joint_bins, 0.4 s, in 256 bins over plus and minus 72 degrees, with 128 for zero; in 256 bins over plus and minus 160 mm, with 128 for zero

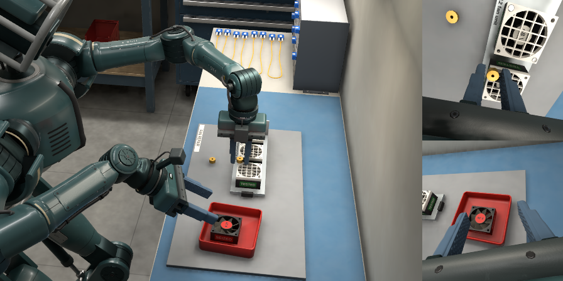R joints 128 68 -117 134 -123 55 65, 483 -214 135, 80 20 -57, 24 -97 0, 68. L joints 100 13 -90 69 -82 95 147, 535 42 69, 0 0 -100, 100 1 0, 22. Torso joints 298. Base. Camera 563 -1094 917, -7 81 -58, 99 10 2

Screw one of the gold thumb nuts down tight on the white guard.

128 128 128 128 128 128 128 158 128 128 127 128 129 127 156 50 128 128 128 128
